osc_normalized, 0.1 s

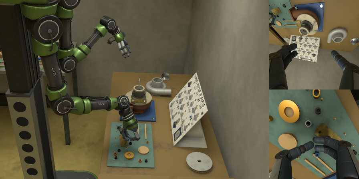R 442 -71 37, 0 -1 -100, -81 58 -1, 0, tips 0 -9 129, 12 8 131, -12 7 131. L 412 399 355, 51 -25 -82, 19 97 -18, 92, tips 0 56 145, 12 -54 147, -12 -54 147. Base. Camera 423 -1363 1184, 2 85 -53, 100 0 4

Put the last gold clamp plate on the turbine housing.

[-0.022, 0.013, 0.010, -0.009, -0.029, 0.097, 0.48, 0.000, -0.051, -0.001, 0.000, 0.053, 0.000, 0.000, 0.052, 0.000, 0.000, 0.000, 0.000, 0.000, 0.000, 0.000, -0.47, 0.000, 0.000, 0.000, 0.000, 0.000, 0.000, 0.000, 0.000, 0.000, 0.000, 0.000, 0.000]
